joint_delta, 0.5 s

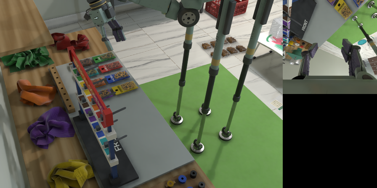R joints 27 108 -66 75 -53 105 114, 694 206 1090, -23 35 -91, -77 -64 -5, 72. Torso joints 600. Base. Camera 1017 1164 1742, -31 -67 -68, -91 41 0

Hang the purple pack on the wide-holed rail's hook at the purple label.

R491466389500468494237500 B500500500
